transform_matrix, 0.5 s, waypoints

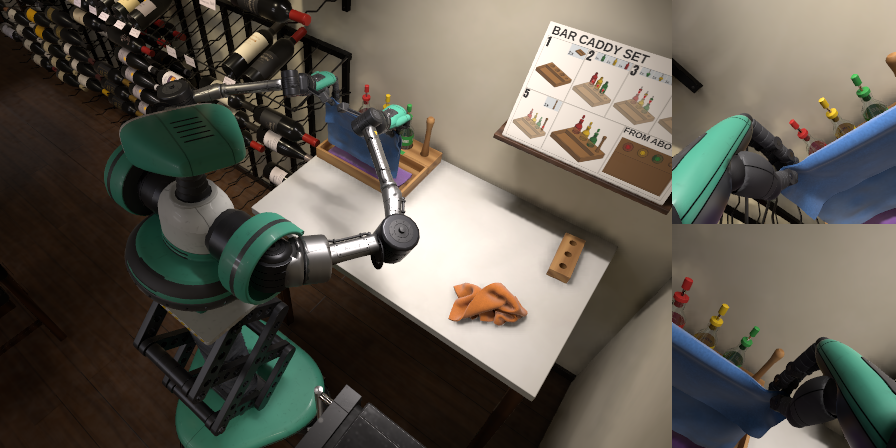R 674 -113 256, 37 1 -93, 93 -1 37, 0, tips 15 35 125, 25 49 125, 6 51 126, -10 43 56, -22 41 51. L 678 125 261, 38 0 -93, -93 0 -38, 0, tips 16 -37 125, 25 -51 126, 6 -52 126, -10 -43 56, -22 -42 51. Base. Camera -306 -697 1169, 49 41 -77, 63 -78 -1
right matrix: 0.006 0.930 0.368 0.674 1.000 -0.010 0.009 -0.113 0.012 0.368 -0.930 0.256; gripper: 0.000; thumb: 0.015 0.035 0.125; index: 0.025 0.049 0.125; middle: 0.006 0.051 0.126; ring: -0.010 0.043 0.056; little: -0.022 0.041 0.051
left matrix: 0.001 -0.926 0.377 0.678 -1.000 0.000 0.003 0.125 -0.003 -0.377 -0.926 0.261; gripper: 0.000; thumb: 0.016 -0.037 0.125; index: 0.025 -0.051 0.126; middle: 0.006 -0.052 0.126; ring: -0.010 -0.043 0.056; little: -0.022 -0.042 0.051
base: 0.000 0.000 0.000

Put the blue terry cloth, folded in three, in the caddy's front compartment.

right matrix: 0.006 0.929 0.369 0.675 1.000 -0.010 0.009 -0.115 0.012 0.369 -0.929 0.251; thumb: 0.021 0.077 0.103; index: 0.017 0.030 0.115; middle: 0.004 0.031 0.112; little: -0.021 0.041 0.051
left matrix: 0.000 -0.926 0.378 0.679 -1.000 0.001 0.002 0.126 -0.002 -0.378 -0.926 0.255; thumb: 0.021 -0.081 0.100; index: 0.017 -0.029 0.115; middle: 0.004 -0.031 0.113; ring: -0.011 -0.043 0.056; little: -0.021 -0.041 0.052
